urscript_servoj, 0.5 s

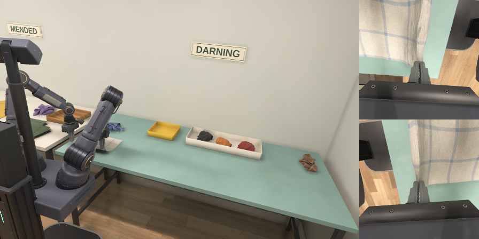R joints -2 30 21 115 -37 52 -42, 385 -108 66, -2 0 -100, 100 0 -2, 2. L joints -5 28 14 116 -34 50 -47, 387 130 66, -2 0 -100, -100 0 2, 2. Torso joints 458. Base. Camera -740 -907 861, 89 23 -40, 28 -96 8
servoj([-0.0432, 0.5315, 0.3615, 2.0032, -0.6462, 0.9068, -0.7244]) # right
rq_move(250) # right
servoj([-0.0792, 0.4878, 0.2489, 2.0173, -0.5938, 0.8763, -0.8183]) # left
rq_move(251) # left
set_torso([0.458])
set_base([0.000, 0.000, 0.0000])

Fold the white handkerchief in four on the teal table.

servoj([-0.0207, 0.5692, 0.3913, 1.8032, -0.5584, 1.0977, -0.8522]) # right
rq_move(246) # right
servoj([-0.0587, 0.5269, 0.2781, 1.8171, -0.5087, 1.0733, -0.9336]) # left
rq_move(247) # left
